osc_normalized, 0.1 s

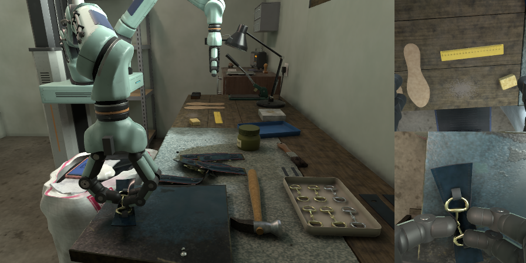R 438 -884 54, 2 -3 -100, 100 6 1, 10, tips 0 -16 156, 15 17 158, -15 15 158. L 614 -10 228, 0 0 -100, 0 -100 0, 152, tips 0 92 177, 15 -91 178, -15 -91 178. Camera 621 -1330 357, -7 95 -32, 100 7 -1

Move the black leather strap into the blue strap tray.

[0.001, 0.001, 0.069, 0.000, 0.000, 0.000, 0.90, 0.000, -0.002, 0.007, 0.000, 0.000, 0.000, 0.000, 0.000, 0.000, 0.000, 0.000, 0.000, 0.000, 0.000, 0.000, -1.00, 0.000, 0.000, 0.000, 0.000, 0.000, 0.000, 0.000, 0.000, 0.000]
